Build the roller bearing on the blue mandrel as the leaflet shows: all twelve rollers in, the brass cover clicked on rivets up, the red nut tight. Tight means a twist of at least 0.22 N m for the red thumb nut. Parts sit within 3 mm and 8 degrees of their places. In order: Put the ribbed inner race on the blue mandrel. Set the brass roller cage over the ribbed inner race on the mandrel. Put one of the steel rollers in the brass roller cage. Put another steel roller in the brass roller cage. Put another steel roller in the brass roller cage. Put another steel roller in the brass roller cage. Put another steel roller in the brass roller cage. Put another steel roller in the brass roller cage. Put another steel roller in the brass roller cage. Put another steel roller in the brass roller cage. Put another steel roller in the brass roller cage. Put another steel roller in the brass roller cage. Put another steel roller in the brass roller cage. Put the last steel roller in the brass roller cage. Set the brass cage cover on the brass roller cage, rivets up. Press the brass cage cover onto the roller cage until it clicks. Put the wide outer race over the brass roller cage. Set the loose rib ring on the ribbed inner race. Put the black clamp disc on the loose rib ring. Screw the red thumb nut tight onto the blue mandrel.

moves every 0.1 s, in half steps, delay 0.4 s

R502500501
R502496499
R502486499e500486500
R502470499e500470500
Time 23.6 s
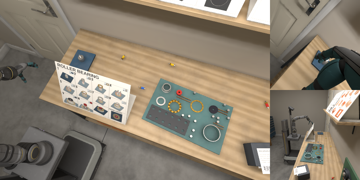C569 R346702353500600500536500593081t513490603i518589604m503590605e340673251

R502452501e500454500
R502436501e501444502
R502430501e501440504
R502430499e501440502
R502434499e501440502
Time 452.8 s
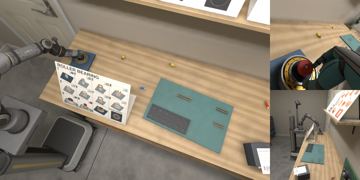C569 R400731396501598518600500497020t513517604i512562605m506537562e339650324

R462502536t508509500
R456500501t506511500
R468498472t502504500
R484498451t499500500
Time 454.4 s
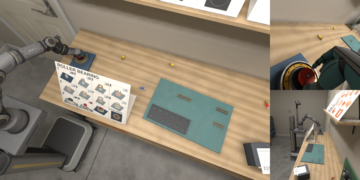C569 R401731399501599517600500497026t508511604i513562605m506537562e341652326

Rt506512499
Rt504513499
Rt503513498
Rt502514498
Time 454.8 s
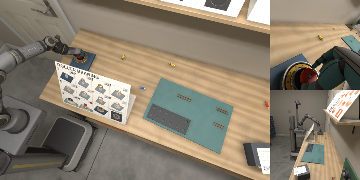C569 R400731400501598517600500497026t513511605i513562605m506537562e341653326

Rt502514498
Rt501515498
hold
R512500511t500516497
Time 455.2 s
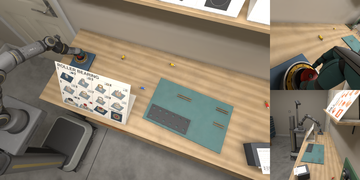C569 R400731400501598517600500498025t515512605i513562605m506537562e341653326

R517500528
R502500536t500516497
R471500528t500516497
R459500501t499513497
R465498475t498507498
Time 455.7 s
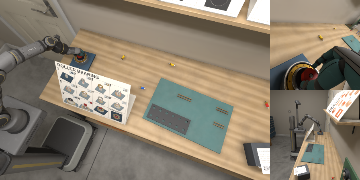C569 R400731401501598517600500498024t515513605i513562605m506537562e341653327

R483498454t498494501
R490500443t498489503
R509500444t499489503
R537500460t500493501i500494499
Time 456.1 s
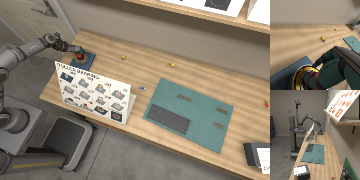C569 R397731404501598517600500497009t515528602i513562605m506537562e339653328

R546500492i500493499
R535500522i500497500
R518500545i500500501
R512500559i500501500
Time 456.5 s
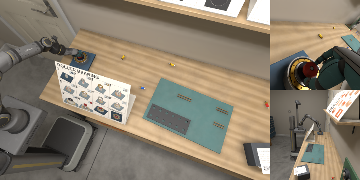C569 R396731397501598518600499497020t512519605i513566606m506537562e338649324

R493500556i500501500
R466502540t508508501
R455500510t507511500
R465500478t503506500
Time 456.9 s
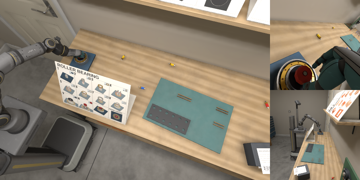C569 R401731399501599517600500497026t507511604i513562606m506537562e340653327

R482498455t499501500e487472466
R491500441t498498500
R510500444
R537500460i499493500
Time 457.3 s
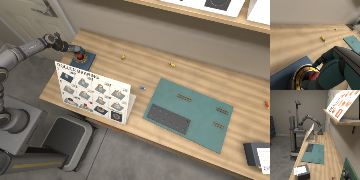C569 R397731404501598517600500497020t515517605i513562605m506537562e339653329

R546500492i499493499
R535500522i500497500
R515500535i500501500
Ri500501500
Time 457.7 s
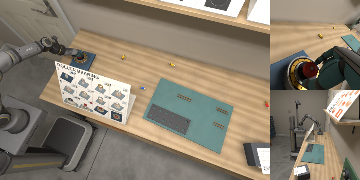C569 R396731397501598518600499497022t513516605i513566606m506537562e338650324

Rt505504500i500501500
Rt507507500
Rt508508500
R502500506t509509500
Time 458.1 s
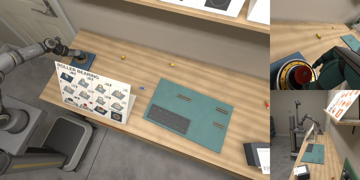C569 R401731398501599517600500497025t507512604i513562605m506537562e340652326

Rt510511500
Rt510512499
Rt510513499
Rt509514498
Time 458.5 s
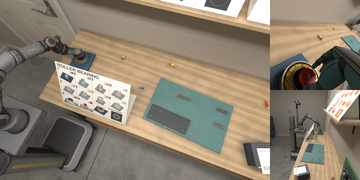C569 R401731399501599517600500497027t508511604i513562605m506537562e340653326

Rt509514498
Rt509515498
R503500503t509512498i500503500
R494498505t509513498
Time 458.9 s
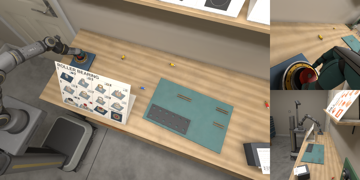C569 R400731399501599517600500498026t511511605i513562605m506537562e340653327

R490498506497484500500
R491498508489450496500
R495500507478416493500
R500500503471390491500
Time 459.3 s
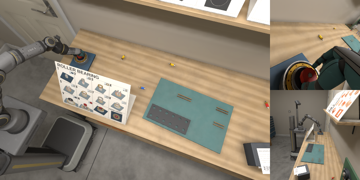C569 R400731399501599517600500498026t512512605i513564605m506537562e340652327

R501500502472394490500t500504499
R504498502481424493500t497501500
R504498499490458495500t495499501
Rt494497501
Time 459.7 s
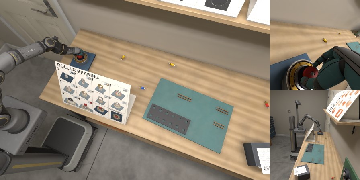C569 R398731400499599511598499522019t520520604i513565605m506537562e341651323

Rt492497501
Rt492498500
Rt492498500
Rt496501500i500495500
